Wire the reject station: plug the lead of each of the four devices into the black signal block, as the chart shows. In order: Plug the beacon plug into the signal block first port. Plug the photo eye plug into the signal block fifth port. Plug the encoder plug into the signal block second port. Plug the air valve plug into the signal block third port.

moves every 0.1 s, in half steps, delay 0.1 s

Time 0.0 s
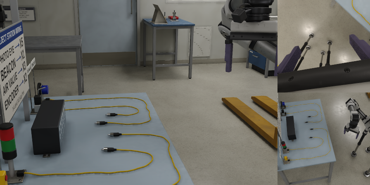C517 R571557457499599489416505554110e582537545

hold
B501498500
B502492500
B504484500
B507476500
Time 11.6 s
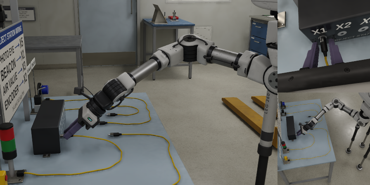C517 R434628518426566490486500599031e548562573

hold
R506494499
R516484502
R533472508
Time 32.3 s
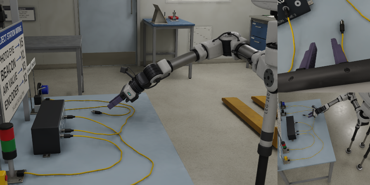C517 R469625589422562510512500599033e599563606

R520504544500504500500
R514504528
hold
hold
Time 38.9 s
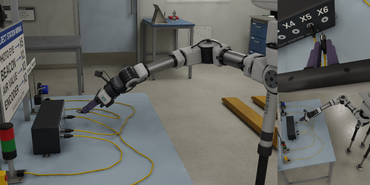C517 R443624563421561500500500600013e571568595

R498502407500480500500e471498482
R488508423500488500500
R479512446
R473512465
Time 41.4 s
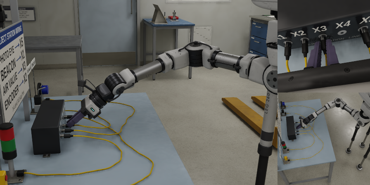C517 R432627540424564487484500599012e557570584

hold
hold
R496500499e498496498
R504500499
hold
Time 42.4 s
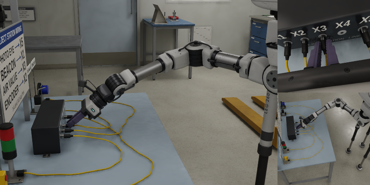C517 R432627540423562487484500599012e558569585

hold
hold
R500502500
R506494499
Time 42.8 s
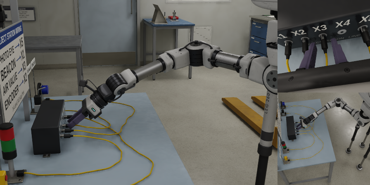C517 R433627540423562487483500599033e558569585

R518480502
R533460506
R547440508
R558426508
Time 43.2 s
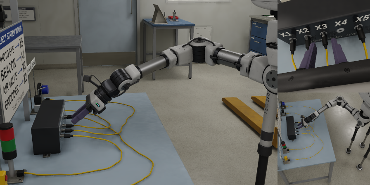C517 R439619541423562487484500599033e564564589

R562418508e556434525
R555422507
R547432504500498498500
R537450503
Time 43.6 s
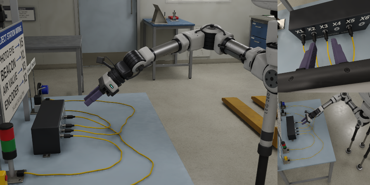C517 R451603543423562487483500599033e575551594

R525466503
R512480502
R504492499
hold
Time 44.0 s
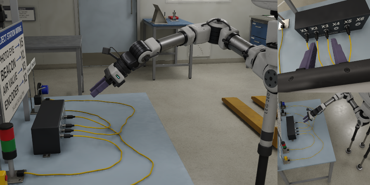C517 R455597543423563487483500599033e578548594

R500500500
hold
hold
hold
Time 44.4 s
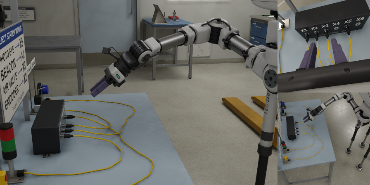C517 R455597543423563486483500599033e579548594

hold
hold
hold
hold
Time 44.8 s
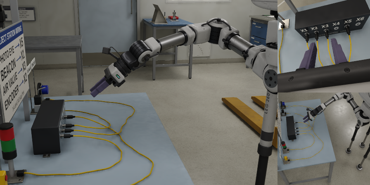C517 R455597543423563486483500599033e579548594

done
